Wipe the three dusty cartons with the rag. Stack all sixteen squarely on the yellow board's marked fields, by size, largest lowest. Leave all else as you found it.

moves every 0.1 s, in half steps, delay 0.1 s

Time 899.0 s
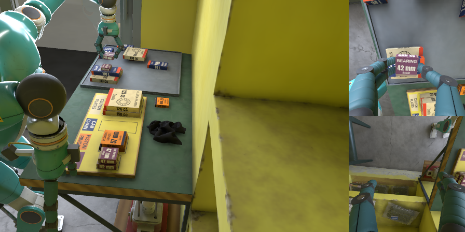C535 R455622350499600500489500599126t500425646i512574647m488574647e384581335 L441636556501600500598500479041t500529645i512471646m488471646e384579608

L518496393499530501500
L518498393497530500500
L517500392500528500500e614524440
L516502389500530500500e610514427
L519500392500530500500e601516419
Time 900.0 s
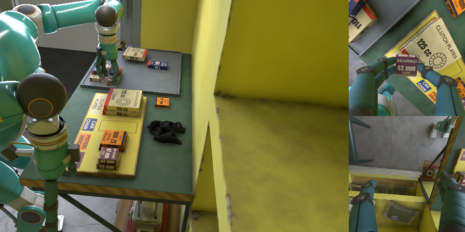C535 R455622350499600500489500599126t500425646i512574647m488574647e384581335 L452636494500600501570501428041t500529645i512471646m488471646e444592566

L518502393499530499500
L518502393499528499500
L518504393499528499500
L518504391499530499500
L518504391499530499500
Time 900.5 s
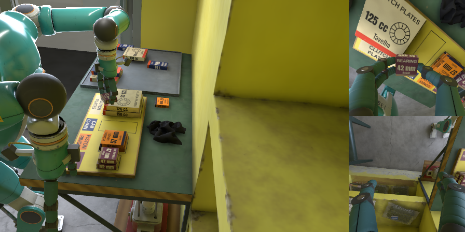C535 R455622350499600500489500599126t500425646i512574647m488574647e384581335 L457637465500600501547501412041t500529645i512471646m488471646e452592538

L518504391499530499500
L519504392499530499500
L519504392499530499500
L519506395499530499500
L519506392499530499500
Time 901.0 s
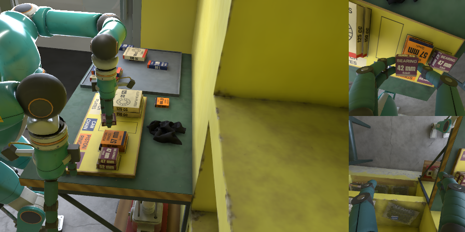C535 R455622350499600500489500599126t500425646i512574647m488574647e384581335 L462638438500600501524501403041t500529645i512471646m488471646e451591514

L518506399499526499500
L517506412499524499500
L514506433497518497500
L509506456497512497500
L508506474499508499500
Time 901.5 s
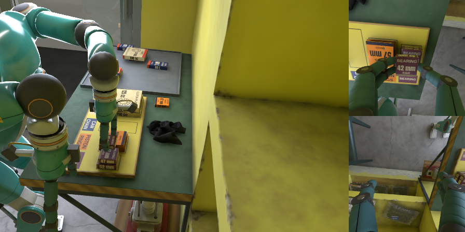C535 R455622349499600500489500599126t500425646i512574647m488574647e384581335 L465640416500600501502501400041t500529645i512471646m488471646e439589486

hold
hold
hold
hold
hold
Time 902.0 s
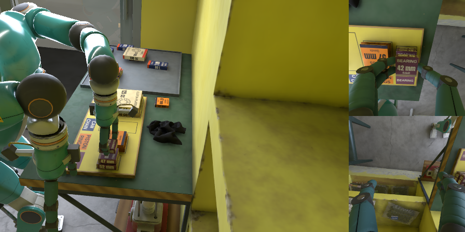C535 R455622350499600500489500599126t500425646i512574647m488574647e384581335 L466641413500600500500500400041t500529645i512471646m488471646e436590481

L499514501
L499528504
L499526504500498500500
L500516503
hold
